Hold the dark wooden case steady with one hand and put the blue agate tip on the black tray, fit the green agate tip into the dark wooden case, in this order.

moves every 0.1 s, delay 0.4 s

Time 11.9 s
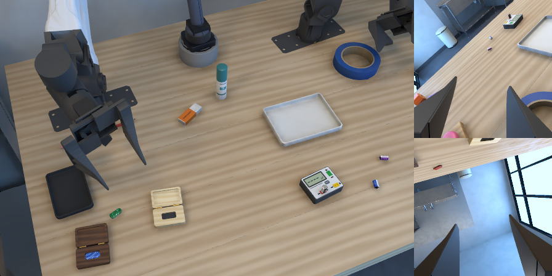C553 R466670355560524424580486558075 L609673442484534407418547531075

hold
R497502495504502502500
R491506487509504506500
R487509480514506509500
R483511476517507511500
R482512475518508512500
R481512476518508512500
R480512476518509512500
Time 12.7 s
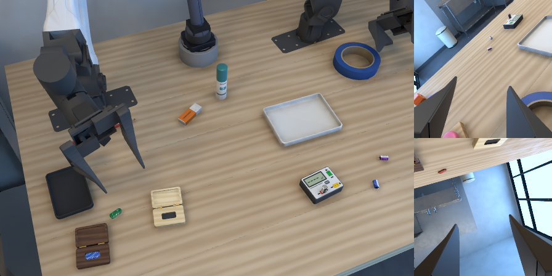C553 R465671353557531424582485555075 L609673442484534407418547531075

R480513476518509512500
R481514477518508512500
R481514478518508512500
R481516479518508512500
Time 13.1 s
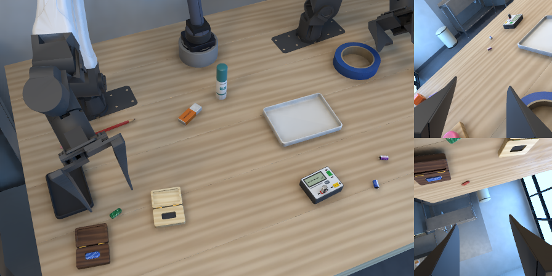C553 R459675345544554428588486544075 L609673442484534407418547531075

R482519480518508512500
R485523484518508512500
R488527489519509512500
R492524494515507510500
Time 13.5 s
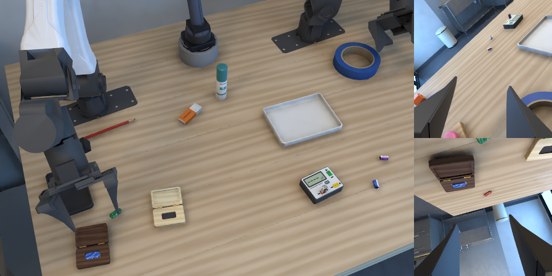C553 R453679337529573438594490533075 L609673442484534407418547531075

R497517498510504506500
R499509500505502503500
R500504499
hold
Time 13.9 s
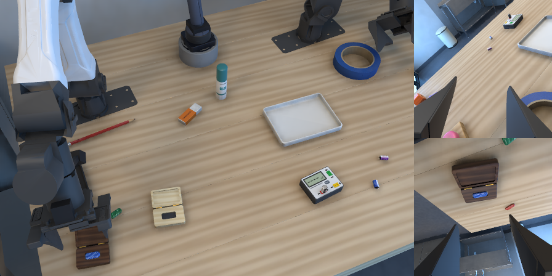C553 R448687332513588453598497522075 L609673442484534407418547531075

hold
R501501499
R503507501501501501500
R504514502502502501500
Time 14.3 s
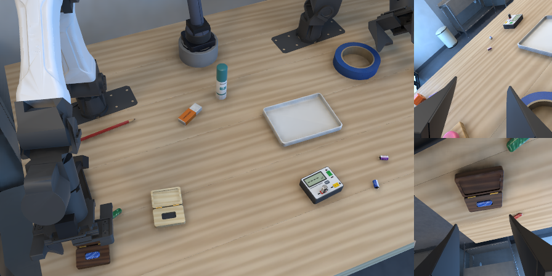C553 R447691332508591459598500519075 L609673442484534407418547531075

R504520504
R502524504502503500500
R501524503502503500500
R501522501
R501516501
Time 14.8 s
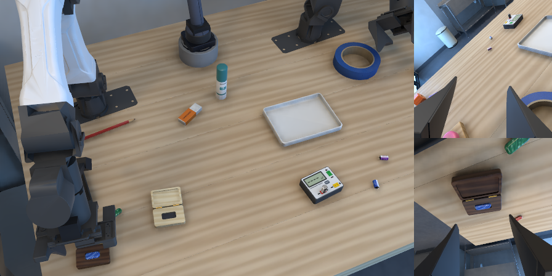C553 R448693332507591460598500518075 L609673442484534407418547531075

R500509501501501501500
hold
hold
R500504501501501500496
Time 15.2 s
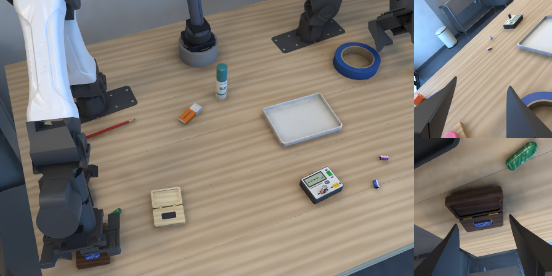C553 R449700333507592461599500516075 L609673442484534407418547531075

hold
R500504501501500500496
R500504501501500500496
R501504501501500500496
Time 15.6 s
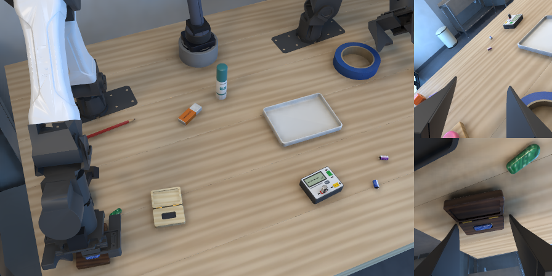C553 R449701333506592461599500515075 L609673442484534407418547531075

R500504501501500500496
R499504501501500500496
R501504501501500500496
R501504501501500500496
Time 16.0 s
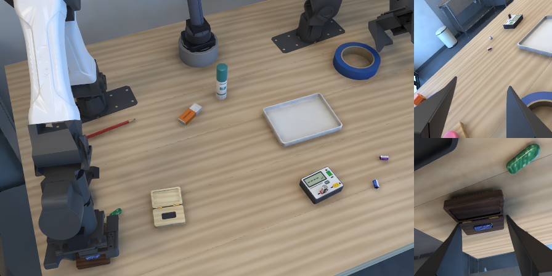C553 R449701333506592461599500515065 L609673442484534407418547531075

R500504501501500500496
hold
hold
hold
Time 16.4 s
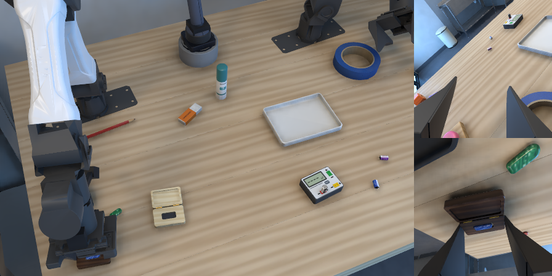C553 R448701333506592461599500515060 L609673442484534407418547531075

hold
R500495501 L490499496500503497485
R503485503501501500500 L480497491501507494470
R513475510501504500500 L468495485501511490500
R523469517499509500500 L461494481501513488485
R535474526498513501500 L456494479501514487500
R541484533498515501500 L455493479501515487485
R544493538499516501500 L454492480501515488500
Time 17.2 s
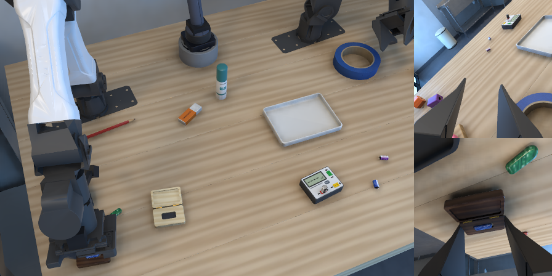C553 R449700333506592462599500515059 L607672441482535408420549534045

R544498543500516501500 L454492480501515488485
R545498543500516501500 L455494478501514487500
R545498543499516501500 L459497475501514487500
R545499542499516501500 L466501469501514487500
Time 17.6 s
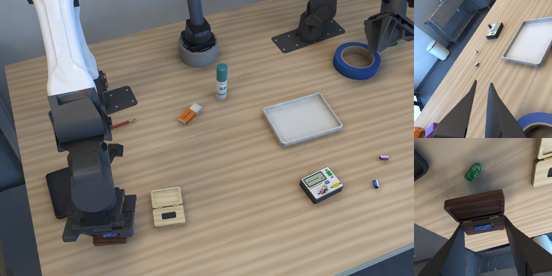C553 R459692341501592461600500503059 L593670434473540412435560547015

R545500541499516501500 L473504463501515487500
R546501540499516501500 L481507459501515486500
R546505539499516501500 L488509455500515486500
R539515533499514502500 L493512452501514487500
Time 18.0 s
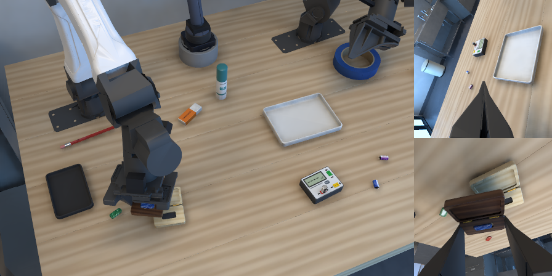C553 R475691355493592462599501484059 L578668427464546419454567558000

R529525523499512501500 L495513452501514487500
R517529514500508501500 L495513452501514487500
R509526506500504500516 L495511451500514486500
R503517502 L496510449499514486500
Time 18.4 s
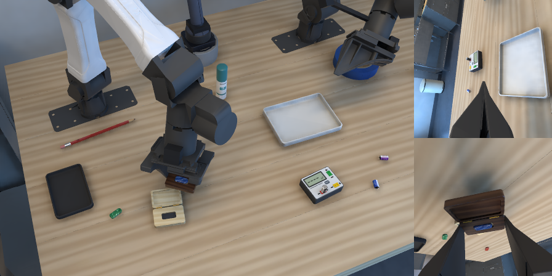C553 R490692369486592464594501466059 L570670415457553426477572565000

L496508450499513487500
L497506465500509491500
L498504481
R501511500
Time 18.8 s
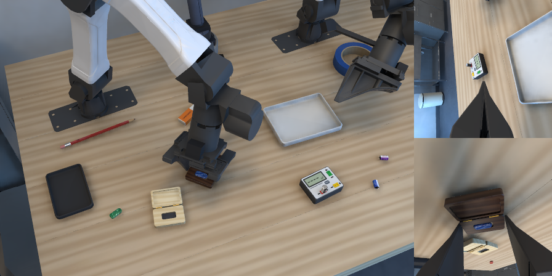C553 R498700375481592465590502456074 L568675400454561436500572569000

hold
R501509499 L499501498
R501498499499500500500 L495502498499501499500
R502488499499497500500 L490502497498502499500
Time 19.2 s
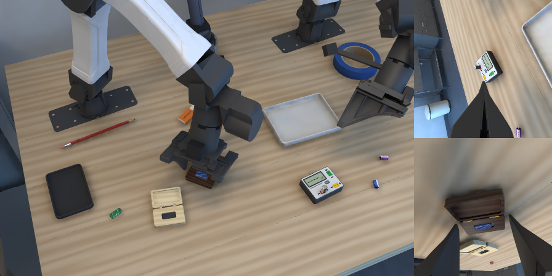C553 R498700375481592465590502456075 L567677387454566441516572567000

R503484498499491500500 L485503496498503499500
R505484497499484499500 L480505497498503499500
R505486497499479498500 L476505496497503499500
R505489498499476498487 L473505495496503499500
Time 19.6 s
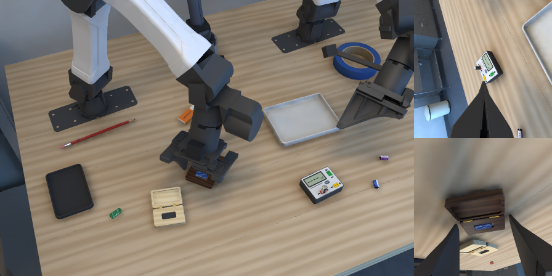C553 R498700375481592465590502456075 L566677387454566441517572567000

R503492500499476498500 L472504495496503499500
R501494501500475499479 L470503496495504499500
R500495501500475500500 L469503496495504499500
R500495500500476500487 L468503496495504498500
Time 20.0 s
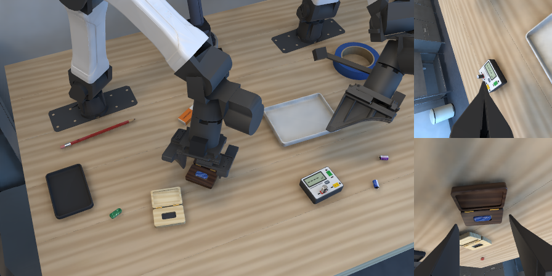C553 R498696375485592463595503470075 L560678385452564440520574564000

R500494499500476499500 L469503495495504498500
R500494499500476499487 L470504494495504498500
R500494499500476499500 L471505495495504499500
R500494500499476499500 L471505496495504499500
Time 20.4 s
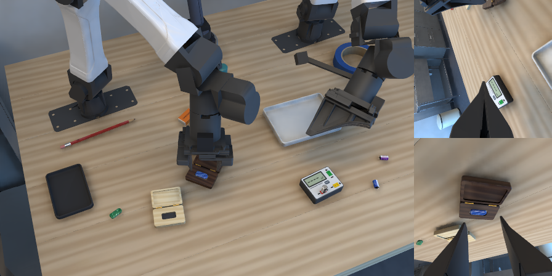C553 R499694375498592460600502499050 L550679384450562439524577559000

R500494499499476499500 L471505498496504499500
R500494499500476499500 L470506498496504499500
R500494498500476499500 L469506497496504499500
R499495498500476499500 L469506497495504498500
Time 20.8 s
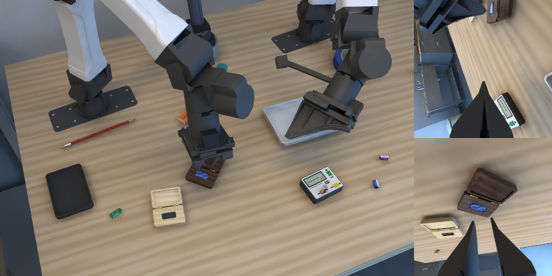C553 R499692375510592461596501527024 L540679382448558438528581552000

R498496498500475499500 L468506497495504498500
R498497497500476499500 L468505496495504498500
R498498497499476499500 L468505495495504499500
R498500497499476499500 L469505493495504499500
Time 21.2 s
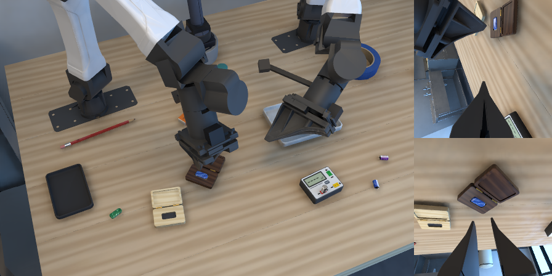C553 R499690374521591465585500552024 L530680381445555437531583546000

R499502499500476499500 L471506491495504499500
R500503500500477499500 L472509490495504499500
R500503501500482499500 L476512489495504499500
R500503501500489500500 L481515490495504499500
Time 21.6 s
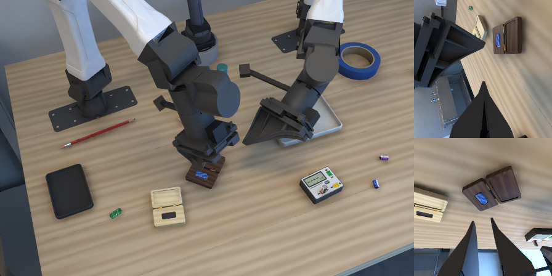C553 R499689373530591473567500574024 L519682380443553437535585540000

R500502500500495500500 L486515490496503499500
L490514491497502499500
L493509493498502499500
L496505495
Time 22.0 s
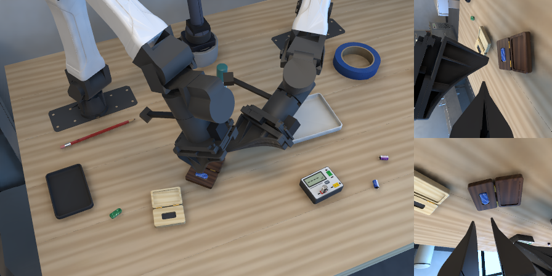C553 R498689373537591481545500589024 L510685377441550437537587533000

hold
hold
hold
R500504502 L498506497501499501500
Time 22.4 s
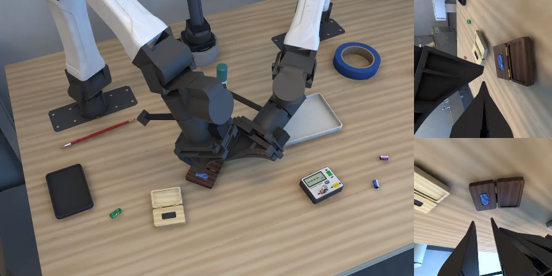C553 R499689373538591483542500591024 L506690375439549437539587530000

R501507503500500501500 L498513495503498503500
R501509504 L498519495506497504500
R501509504499501501500 L498520496507497504500
R501510504499501501500 L498518497506497503500
R501511504499501502500 L499516499505497503500
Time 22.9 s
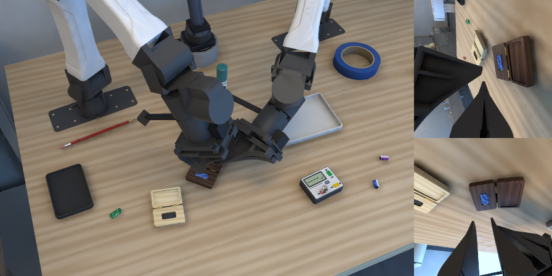C553 R499690374538591483541500591024 L506691374439549437539587530000

R501511504499501502500 L502515501505498501500
R501510503 L503517505506499499500
R500509502499501501500 L506521509507499497500
R499508501 L509530513510498495500
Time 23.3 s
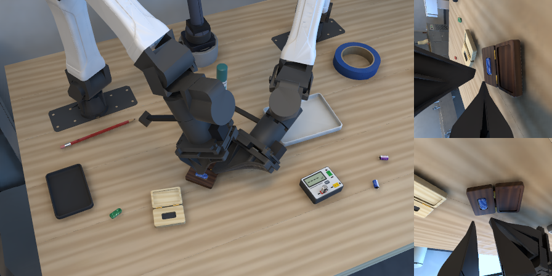C553 R499692375537591482542501591024 L506697373440551439535586538000

L511539518513498493500
L513546522516498492500
L514547523517497492500
R500503500500501501500 L513547523
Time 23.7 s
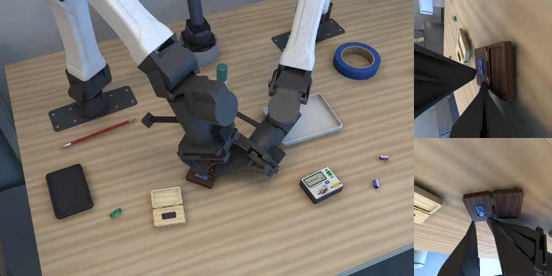C553 R499695376535591480543503590024 L506700373441553440534585541000

L513547523516498492500
hold
hold
R501502498503500499500
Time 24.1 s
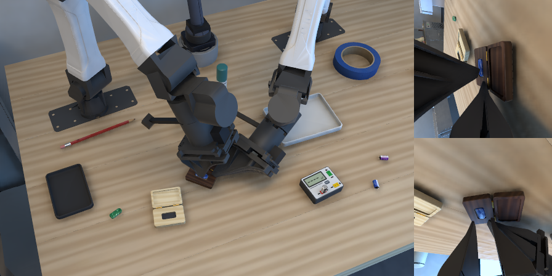C553 R499696376535591480543503590024 L507701373441554440534584542000

R501504496506500497500
R501504495508500496500
R499504494508501496500
R494509500508500501500
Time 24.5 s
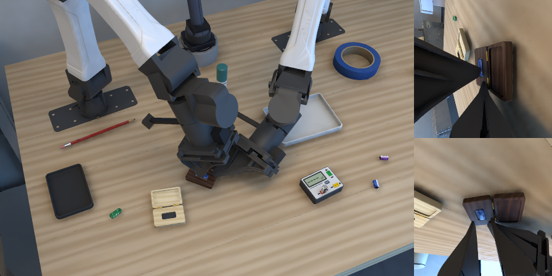C553 R499696376535592480544503590024 L507701373441554440534584542000

R488514507507500505500
R488514509506500506500
hold
R488514509505500506500
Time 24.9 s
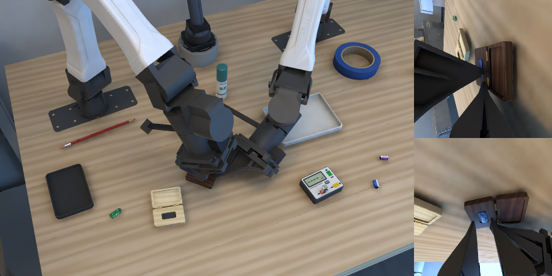C553 R499698374538592488544494590024 L507701373441554440534584542000

hold
R488514508505500506497
hold
R488514510505500506497
hold
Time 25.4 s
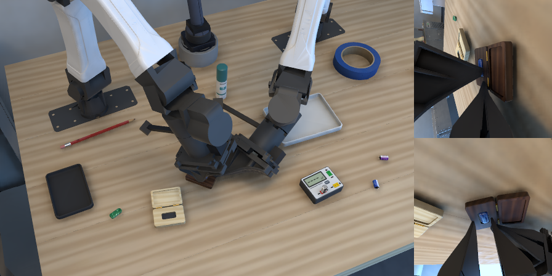C553 R499698374538592489544492590024 L507701373441554440534584542000

R488514510505500506497
hold
R488514510506500506497
hold
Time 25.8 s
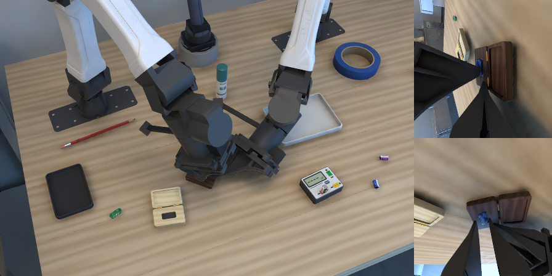C553 R499698374538592489544493590018 L507701373441554440534584542000

R489514512506500506497
hold
R488514511505500506497
hold
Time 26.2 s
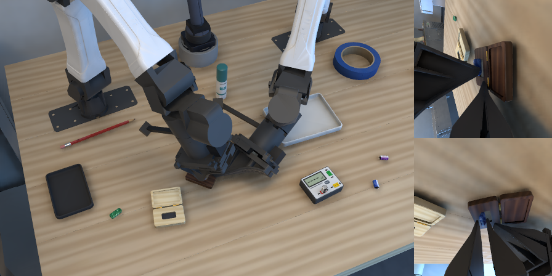C553 R498698373537592489544493590012 L507701373441554440534584542000

hold
hold
R494504506503500503500
R499494502500501501508
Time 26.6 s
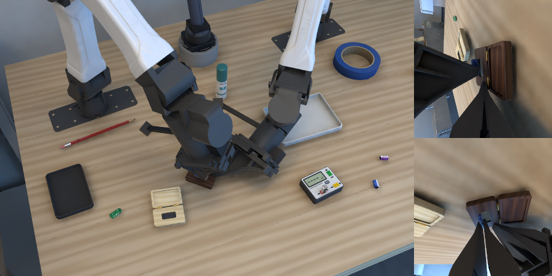C553 R499698374538592489544493590004 L507701373441553440534584542000

R500485501500503500500
R498476500500506499500
R492470499499512497500
R485470498499517496500
R476477496499521496500
R469487495500523496500
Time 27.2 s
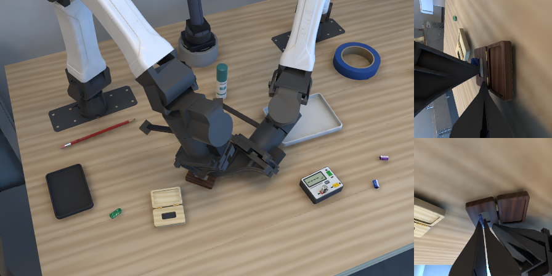C553 R498697374537592489545493589004 L507701373441553440534584542000

R464497497501524497500
R463502498502524497500
R464503497501523497500
R464502496501523496500
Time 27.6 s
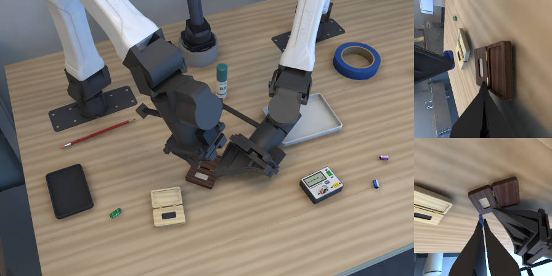C553 R494688373538591482559491580004 L507701373441553440534584542000

R464501495500523496500
R464501495500524496500
R464501495501523496500
R464502495501523496500
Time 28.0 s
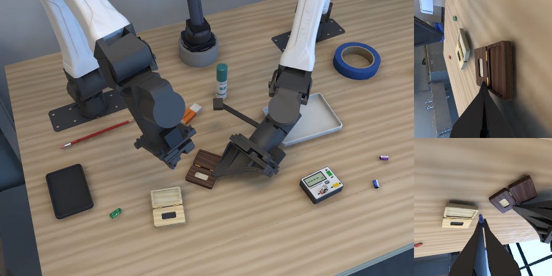C553 R482688372535590473578488561004 L507701373441553440534584542000

R464502496501523496500
R465502498501523496500
R465502498501523496500
R464501498501523496500
